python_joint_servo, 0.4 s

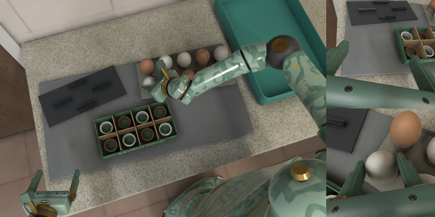R joints 83 20 -114 88 44 -55 -78, 573 -46 74, 68 20 -71, 29 -96 0, 52. L joints -15 66 9 114 -102 44 -39, 448 364 172, 69 -48 -54, -57 -82 0, 100. Torso joints 527. Base. Camera 188 166 1044, 27 -19 -94, -58 -81 0
right.servo_j([1.448, 0.342, -1.997, 1.539, 0.770, -0.964, -1.359])
right.gripper.move(0.052)
left.servo_j([-0.256, 1.152, 0.156, 1.986, -1.785, 0.769, -0.688])
left.gripper.move(0.100)
torso.move(0.527)
base.move(0.000, 0.000, 0.000)

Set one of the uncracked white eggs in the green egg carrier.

right.servo_j([1.468, 0.349, -1.993, 1.562, 0.794, -0.980, -1.361])
right.gripper.move(0.049)
left.servo_j([-0.259, 1.152, 0.159, 1.987, -1.785, 0.770, -0.689])
base.move(0.000, 0.000, 0.001)
